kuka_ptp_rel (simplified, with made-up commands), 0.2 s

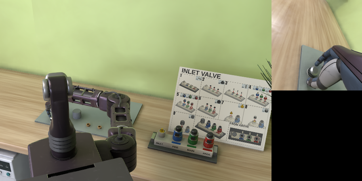R joints 82 23 -88 70 66 -53 30, 644 -30 27, 0 0 -100, 91 41 0, 20, tips 13 17 104, 13 62 105, 5 36 62, -8 34 55, -18 33 50. Torso joints 661. Base. Camera -566 66 877, 79 -33 -51, -36 -93 5

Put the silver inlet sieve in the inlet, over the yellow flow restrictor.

PTP_REL {A1 -0.04, A2 -0.15, A3 0.02, A4 -0.29, A5 0.05, A6 0.07, A7 -0.15}
GRIP(20.3)
